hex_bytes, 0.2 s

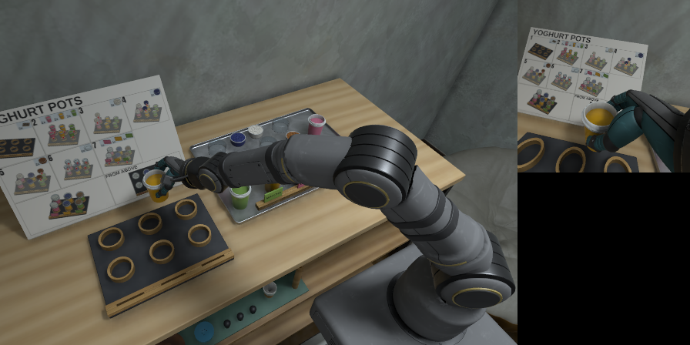R -208 607 516, -61 79 -12, -30 -9 95, 42, tips 12 13 104, 18 68 105, 3 67 105. Base. Camera 738, 4 73 68, 100 -5 0

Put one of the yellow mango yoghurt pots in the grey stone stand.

80C75A98984380A79EAA4800800800800800800800800800800800800
